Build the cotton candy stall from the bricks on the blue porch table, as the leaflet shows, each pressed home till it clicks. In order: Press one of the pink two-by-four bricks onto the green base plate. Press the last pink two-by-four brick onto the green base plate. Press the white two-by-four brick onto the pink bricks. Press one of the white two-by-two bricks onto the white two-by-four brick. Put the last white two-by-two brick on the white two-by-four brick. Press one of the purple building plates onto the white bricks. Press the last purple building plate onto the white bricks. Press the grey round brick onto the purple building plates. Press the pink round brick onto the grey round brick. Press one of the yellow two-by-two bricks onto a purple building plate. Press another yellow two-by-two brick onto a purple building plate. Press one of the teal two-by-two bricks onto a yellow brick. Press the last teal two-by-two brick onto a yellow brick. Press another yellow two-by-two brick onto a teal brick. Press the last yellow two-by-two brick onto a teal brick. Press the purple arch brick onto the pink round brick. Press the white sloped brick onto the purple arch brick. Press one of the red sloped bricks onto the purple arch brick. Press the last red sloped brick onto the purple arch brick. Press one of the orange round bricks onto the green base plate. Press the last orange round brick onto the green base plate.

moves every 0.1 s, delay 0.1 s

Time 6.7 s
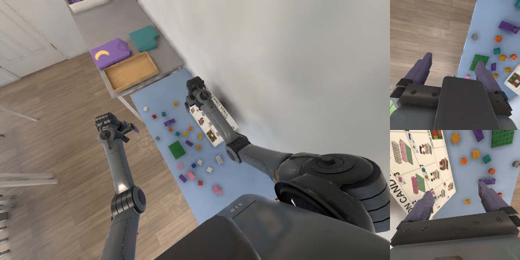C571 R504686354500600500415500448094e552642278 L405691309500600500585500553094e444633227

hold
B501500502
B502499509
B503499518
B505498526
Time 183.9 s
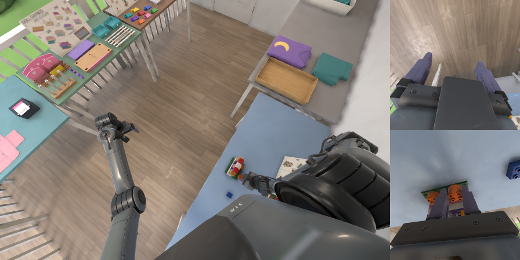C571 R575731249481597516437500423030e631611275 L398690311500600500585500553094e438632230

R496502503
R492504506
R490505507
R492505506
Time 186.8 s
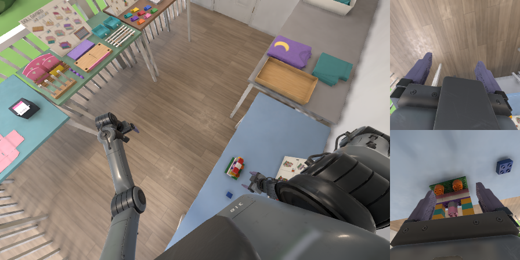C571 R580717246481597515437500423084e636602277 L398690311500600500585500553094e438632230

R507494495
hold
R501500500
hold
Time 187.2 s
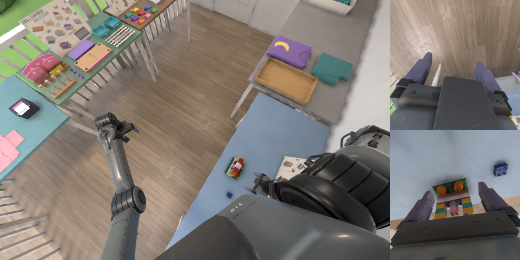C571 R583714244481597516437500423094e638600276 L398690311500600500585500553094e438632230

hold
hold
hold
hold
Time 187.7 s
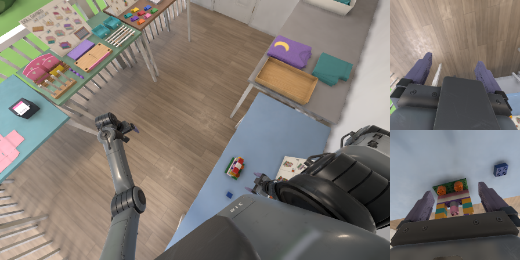C571 R583714244481597516437500423094e638600277 L398690311500600500585500553094e438632230

done
